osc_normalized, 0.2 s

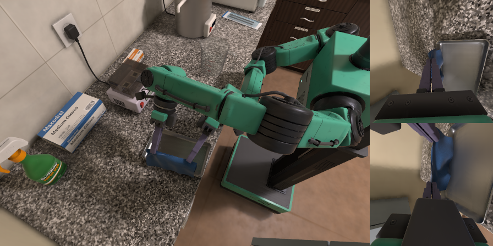R 391 384 935, 17 90 -41, 5 -42 -91, 2. L 507 405 939, 0 61 -79, 9 -79 -61, 2. Camera 323 575 1485, 22 -47 -86, -91 -42 0

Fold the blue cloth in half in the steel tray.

[0.009, -0.087, -0.020, -0.099, -0.020, 0.010, 1.00, 0.011, -0.089, -0.021, -0.022, 0.001, 0.003, 1.00]
